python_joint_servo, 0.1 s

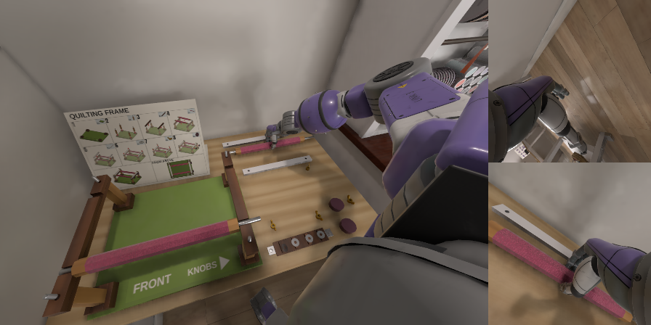R joints 103 71 -123 77 44 -23 76, 499 -520 781, 0 0 -100, 90 -43 0, 26, tips 15 24 124, 23 65 125, 6 65 125, -10 41 57. L joints 15 27 -95 33 96 -33 75, -195 246 483, -65 -65 -40, 31 -70 64, 96, tips 15 12 123, 21 -106 124, 4 -106 125, -13 -107 122. Torso joints 444. Base. Head -40 50. Camera 140 -50 1324, 49 -42 -76, -64 -76 0
right.servo_j([1.805, 1.234, -2.140, 1.352, 0.760, -0.394, 1.327])
right.gripper.move(0.026)
right.move_thumb(0.015, 0.024, 0.124)
right.move_index(0.023, 0.065, 0.125)
right.move_middle(0.006, 0.065, 0.125)
right.move_ring(-0.010, 0.041, 0.057)
left.servo_j([0.266, 0.466, -1.663, 0.576, 1.673, -0.571, 1.316])
left.gripper.move(0.096)
left.move_thumb(0.015, 0.012, 0.123)
left.move_index(0.021, -0.106, 0.124)
left.move_middle(0.004, -0.106, 0.125)
left.move_ring(-0.013, -0.107, 0.122)
torso.move(0.444)
base.move(0.000, 0.000, 0.000)
head.move(-0.700, 0.868)

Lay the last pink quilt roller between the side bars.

right.servo_j([1.809, 1.234, -2.141, 1.350, 0.767, -0.394, 1.321])
right.gripper.move(0.011)
right.move_thumb(0.017, 0.049, 0.117)
right.move_index(0.022, 0.052, 0.121)
right.move_middle(0.006, 0.054, 0.121)
left.servo_j([0.266, 0.465, -1.662, 0.573, 1.675, -0.571, 1.313])
